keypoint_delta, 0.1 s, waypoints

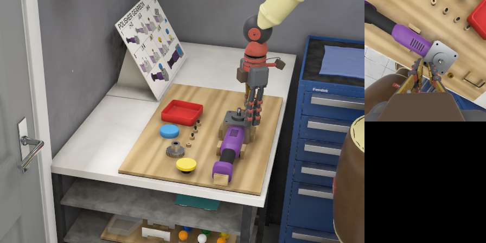R 222 847 1593, 0 100 0, -34 0 94, 14. Base. Camera 943, 1 48 88, 100 -2 0

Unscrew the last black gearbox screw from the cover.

R501500495474500498522500498 B500500500
